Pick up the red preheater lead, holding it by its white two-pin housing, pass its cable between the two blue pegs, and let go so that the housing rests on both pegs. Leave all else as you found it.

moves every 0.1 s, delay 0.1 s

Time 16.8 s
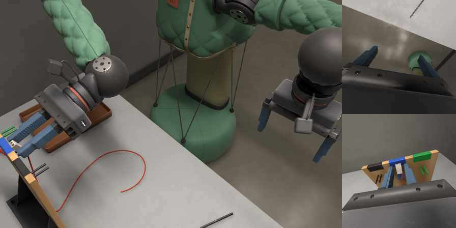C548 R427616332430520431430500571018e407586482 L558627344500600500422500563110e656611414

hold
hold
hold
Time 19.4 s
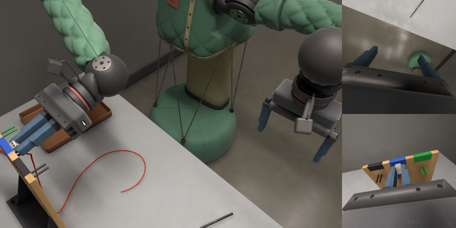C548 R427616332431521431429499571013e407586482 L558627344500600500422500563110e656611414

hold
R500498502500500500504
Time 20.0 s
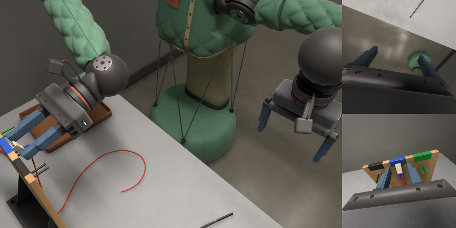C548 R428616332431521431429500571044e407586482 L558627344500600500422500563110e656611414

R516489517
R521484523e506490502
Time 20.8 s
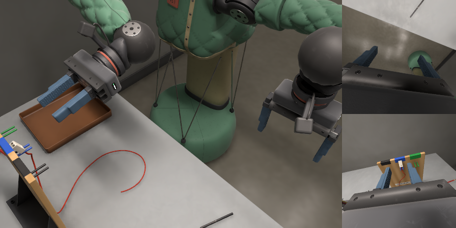C548 R441605345431521431429500571044e407576487 L558627344500600500422500563110e656611414

hold
hold
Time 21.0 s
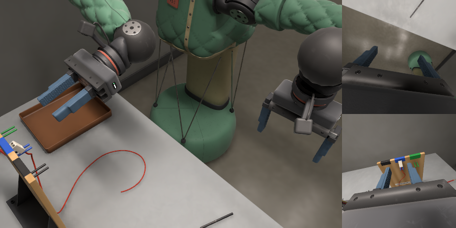C548 R441604345431521431429500571044e407575488 L558627344500600500422500563110e656611414

R500498502
hold
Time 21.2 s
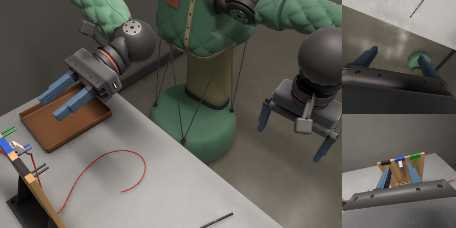C548 R441604346431521431429500571044e407575488 L558627344500600500422500563110e656611414

hold
hold
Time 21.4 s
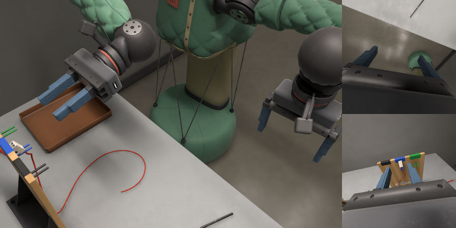C548 R441604346431521431429500571044e407575488 L558627344500600500422500563110e656611414

hold
hold
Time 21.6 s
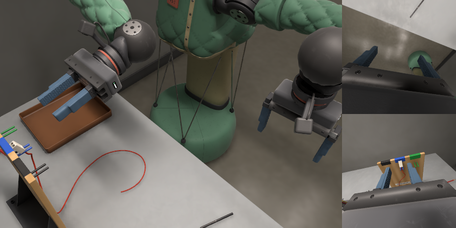C548 R441604345431521431429500571044e407575488 L558627344500600500422500563110e656611414

hold
hold
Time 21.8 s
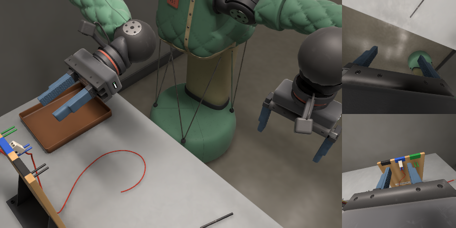C548 R441604345431521431429500571044e407575488 L558627344500600500422500563110e656611414

done
